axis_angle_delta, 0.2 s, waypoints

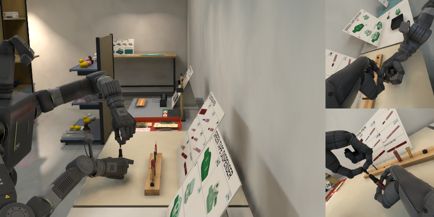R 471 27 50, 5 95 -29, 100 -6 -3, 2, tips 17 34 106, 19 58 107, 7 45 63, -10 43 56, -22 41 51. L 474 15 122, 2 -4 -100, -53 84 -4, 0, tips 17 -36 106, 19 -55 108, 7 -45 64, -10 -41 58, -22 -41 52. Base. Camera 672 -1421 582, -3 98 -22, 100 3 -1

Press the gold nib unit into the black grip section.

right position: 0.0 0.0 -0.3; rotation: -0.28 0.94 -0.19 0.3; gripper: 0.0; thumb: 0.2 2.1 -1.2; index: 0.3 -1.9 -1.3; middle: 0.0 0.0 0.0; ring: -0.1 -0.1 0.0; little: 0.1 0.0 0.0
left position: 0.0 -0.1 -0.2; rotation: 0.92 -0.38 -0.06 0.4; thumb: 0.1 -0.4 -0.2; index: 0.1 0.4 -0.2; middle: 0.0 0.0 0.0; ring: 0.0 0.0 0.0; little: 0.1 0.1 0.1
base: 0.0 0.0 0.0
